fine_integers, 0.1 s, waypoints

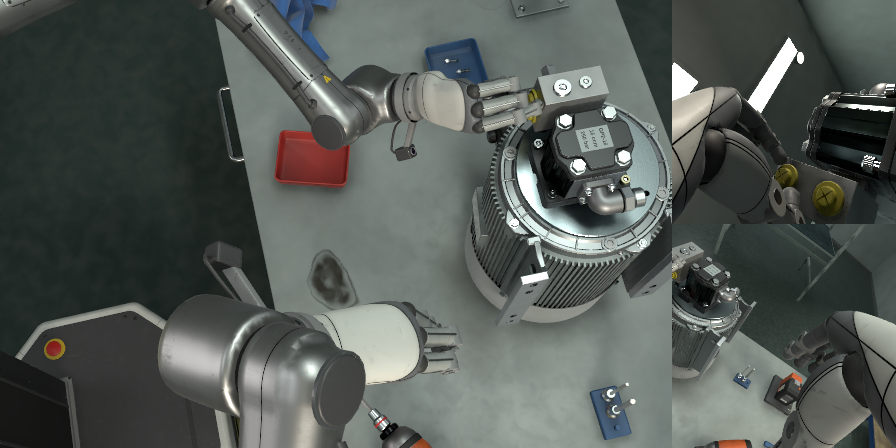R 556 -181 675, 0 0 -100, 100 0 0, 104, tips 9 -10 133, 25 112 135, 7 113 135, -11 113 131. L 841 122 477, 100 -3 0, 2 64 -77, 14, tips 16 -28 122, 18 -69 124, 7 -47 80, -11 -43 71. Camera 519 -333 1492, 4 33 -94, 97 -22 -4
55600,-18079,67513,-22206,-22204,20,10370,876,-994,13308,2491,11222,13493,654,11267,13535,-1140,11306,13135,84068,12192,47653,-6606,14760,-7055,1407,1597,-2791,12199,1830,-6919,12355,698,-4717,8023,-1100,-4301,7103

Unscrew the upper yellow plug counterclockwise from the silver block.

55641,-18110,67473,-22202,-22214,18,10370,877,-993,13308,2491,11222,13493,654,11266,13535,-1140,11305,13136,84233,12199,47563,-6648,14790,-7020,0,1700,-3307,12103,1826,-6738,12249,698,-4718,7623,-1100,-4301,6803
